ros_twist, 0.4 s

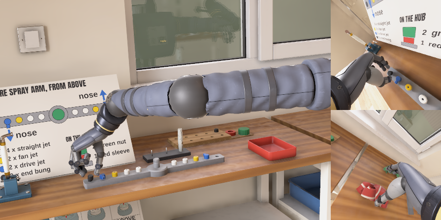R 559 -155 1052, 0 0 -100, 100 0 0, 96, tips 15 -12 123, 21 106 124, 4 106 125, -13 107 122, -28 104 102. L 427 780 848, 0 0 -100, -30 -95 0, 22, tips 15 -28 125, 24 -65 125, 6 -65 125, -10 -40 66, -21 -39 60. Base. Camera -806 761 1314, 96 -16 -24, -18 -98 -6

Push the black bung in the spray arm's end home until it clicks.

right_twist: {linear: {x: 0.000, y: 0.000, z: 0.000}, angular: {x: 0.00, y: 0.00, z: 0.00}}
right_gripper: {position: 0.096}
right_thumb: {thumb_x: 0.000, thumb_y: 0.000, thumb_z: 0.000}
right_index: {index_x: 0.000, index_y: 0.000, index_z: 0.000}
right_middle: {middle_x: 0.000, middle_y: 0.000, middle_z: 0.000}
right_ring: {ring_x: 0.000, ring_y: 0.000, ring_z: 0.000}
right_little: {little_x: 0.000, little_y: 0.000, little_z: 0.000}
left_twist: {linear: {x: -0.002, y: 0.001, z: -0.029}, angular: {x: 0.00, y: 0.00, z: 0.00}}
left_gripper: {position: 0.022}
left_thumb: {thumb_x: 0.000, thumb_y: 0.000, thumb_z: 0.000}
left_index: {index_x: 0.000, index_y: 0.000, index_z: 0.000}
left_middle: {middle_x: 0.000, middle_y: 0.000, middle_z: 0.000}
left_ring: {ring_x: 0.000, ring_y: 0.000, ring_z: 0.000}
left_little: {little_x: 0.000, little_y: 0.000, little_z: 0.000}
cmd_vel: {linear: {x: 0.000, y: 0.000}, angular: {z: 0.000}}
